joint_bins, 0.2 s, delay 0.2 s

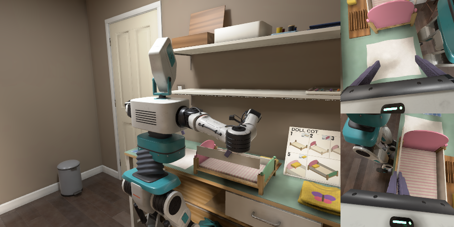R joints 101 117 -96 132 -63 89 -76, 217 -339 175, -2 49 -87, 100 4 0, 5. L joints 82 62 -77 133 -81 73 -20, 330 120 177, 0 -42 -91, -100 0 0, 128. Torso joints 331. Base. Camera -780 -841 610, 72 67 -18, 67 -74 -4

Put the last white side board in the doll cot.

124 127 126 131 119 124 129 0 128 128 128 128 128 128 128 255 128 128 128 128
